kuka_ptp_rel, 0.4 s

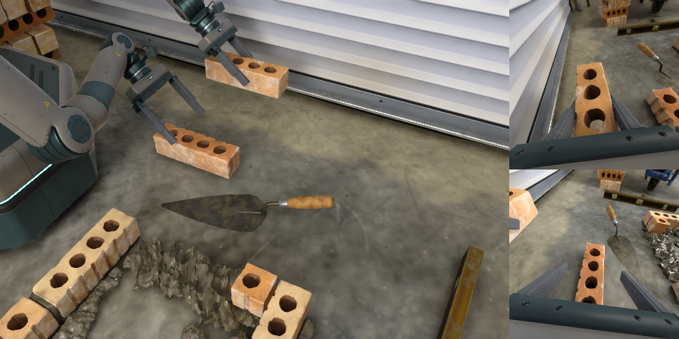R joints 25 5 -68 90 -21 -110 -78, 534 -70 119, 51 -51 -69, -71 -71 0, 128. L joints 66 26 -106 74 41 -14 -141, 759 48 162, 53 -53 -66, -71 -70 0, 69. Torso joints 167. Camera 423 -967 830, 23 67 -71, 95 -32 0

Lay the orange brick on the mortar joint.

R: PTP_REL {A1 -0.22, A2 0.25, A3 0.20, A4 -3.43, A5 0.28, A6 3.56, A7 1.23}
L: PTP_REL {A1 -0.10, A2 0.14, A3 0.16, A4 0.23, A5 -0.21, A6 -0.14, A7 0.07}
L: GRIP(59.4)
